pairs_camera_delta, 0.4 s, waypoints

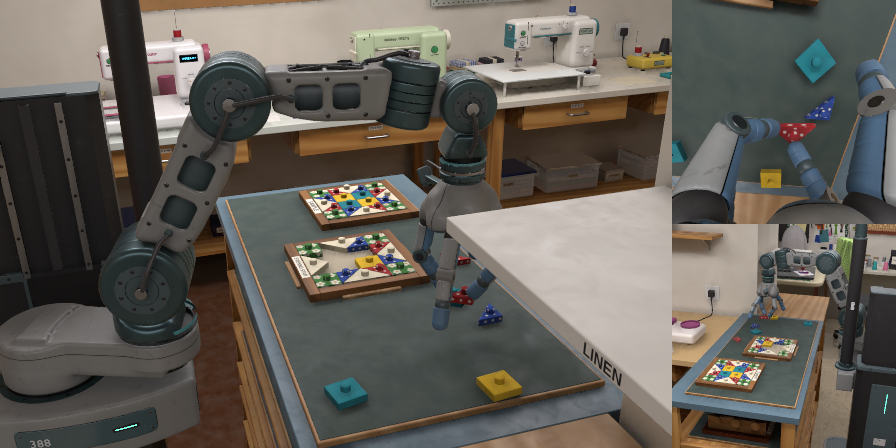R 173 86 969, 5 92 39, 92 11 -37, 21, tips 0 -20 158, 107 0 150, 0 20 157, -107 0 150. Base. Camera 547, -4 -92 -39

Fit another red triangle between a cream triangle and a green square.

position x=-119 y=-38 z=+102 rotation rx=-0.9 ry=-22.1 rz=-8.5 grip=-15 thumb thumb_x=+0 thumb_y=+5 thumb_z=-2 index index_x=+0 index_y=+0 index_z=+0 middle middle_x=+0 middle_y=-7 middle_z=-3 ring ring_x=+0 ring_y=+0 ring_z=+0 | base forward=+0 left=+0 turn_left=+0.0
